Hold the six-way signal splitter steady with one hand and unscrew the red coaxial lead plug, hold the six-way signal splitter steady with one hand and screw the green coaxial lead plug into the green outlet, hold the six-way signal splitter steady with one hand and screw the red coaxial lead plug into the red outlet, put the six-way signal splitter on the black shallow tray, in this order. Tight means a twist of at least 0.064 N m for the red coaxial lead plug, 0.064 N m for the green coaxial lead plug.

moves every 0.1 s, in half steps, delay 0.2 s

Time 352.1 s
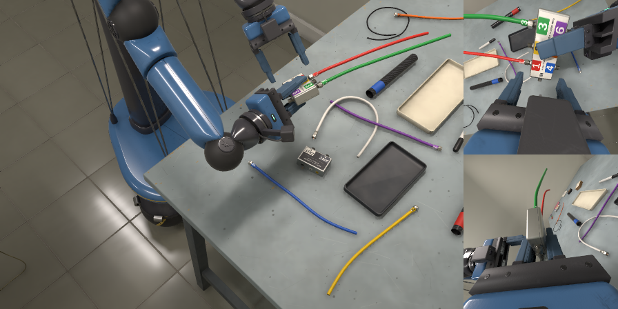C556 R534679416572496569546577456024e447651434 L527684428546577456412534467070e488661530

L509516492500500500500
hold
hold
hold
hold
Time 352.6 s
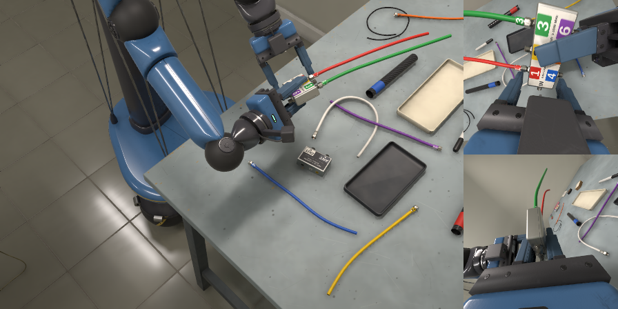C556 R534679415572496569546577456024e447651434 L530689424546577456412534467070e489660527

L500498500500500500460
L500498500500500500460
L498498501500500500460
L498500501500500500460
L501500502500500500460
L501500502500500500490
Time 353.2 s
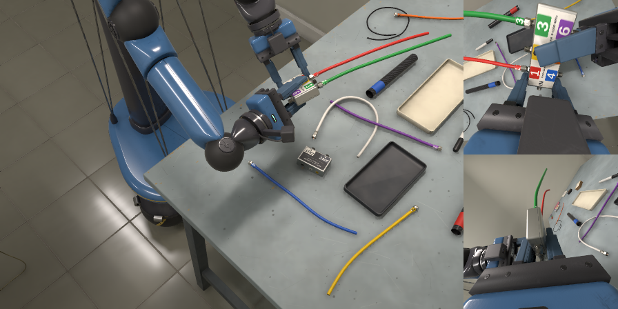C556 R534679416572496569546577456024e447651434 L530689424546577456412534467050e489660527

L501500502500500500490
L500500500500500500490
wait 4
R498498501500498500522
hold
hold
hold
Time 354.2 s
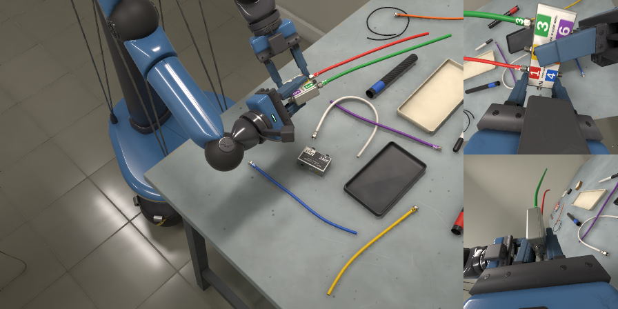C556 R534679416572497570546577456024e447651434 L530689424546577456412533467049e489660528

hold
R500500500
hold
hold
hold
